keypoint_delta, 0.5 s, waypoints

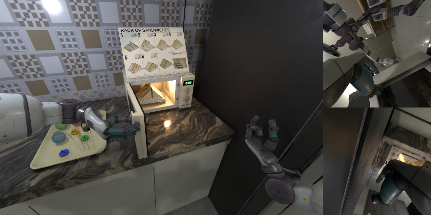R 434 346 440, 8 -92 38, -39 32 86, 23, tips 21 28 153, 22 88 155, 8 54 92. L -110 321 395, 93 9 36, -37 0 93, 32, tips 21 -33 153, 30 -85 155, 5 -86 154. Base. Head -1 32. Camera 526, 0 53 85, 100 0 0

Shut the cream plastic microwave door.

R478499493501499496498502504t500500500i500500500m500500500 L558499500482500520482500554t503461485i499521494m500507498 B500500500 E499500
